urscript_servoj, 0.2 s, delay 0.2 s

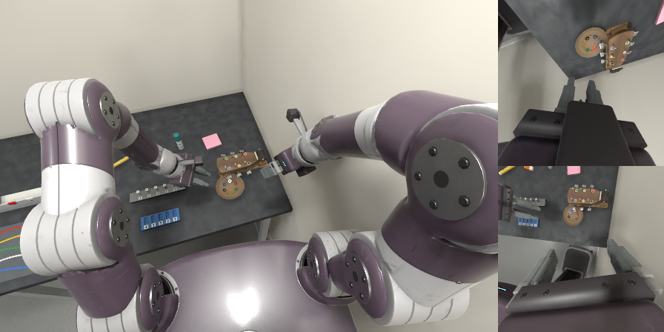R joints 5 -15 15 142 44 22 114, 331 -153 372, 37 23 -90, 40 -91 -8, 94. L joints 0 28 26 111 75 31 -2, 413 74 218, 10 -50 -86, 91 -29 28, 25. Torso joints 882. Camera 11 -11 894, 53 -9 -84, -17 -99 0
servoj([0.0850, -0.2538, 0.2621, 2.4771, 0.7623, 0.3922, 1.9905]) # right
rq_move(0) # right
servoj([-0.0081, 0.4888, 0.4495, 1.9292, 1.3133, 0.5468, -0.0384]) # left
rq_move(187) # left
set_torso([0.882])

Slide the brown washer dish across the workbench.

servoj([0.0861, -0.2535, 0.2624, 2.4763, 0.7632, 0.3941, 1.9886]) # right
servoj([-0.1385, 0.6854, 0.3206, 1.7715, 0.9925, 0.5304, 0.1177]) # left
